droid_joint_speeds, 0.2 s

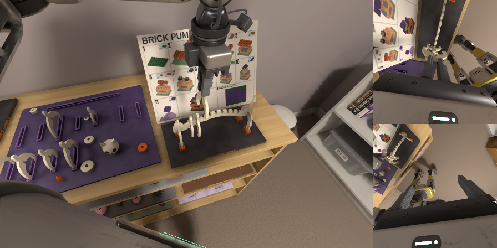R joints 168 40 -127 86 -37 115 -141, 316 -251 553, 0 0 -100, 0 -100 0, 110. L joints 103 27 -97 100 -78 87 16, 425 70 233, -1 0 -100, -83 -55 1, 13. Torso joints 481. Base. Head 17 53. Camera 111 21 506, 58 17 -80, 29 -96 0

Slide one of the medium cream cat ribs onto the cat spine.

[0.00, 0.00, 0.00, 0.00, 0.00, 0.00, 0.00, 0.00, -0.30, -0.11, -0.17, -0.07, -0.30, -0.27, 0.04, 1.00, 0.000, 0.000, 0.000, 0.00, 0.00, 0.00]
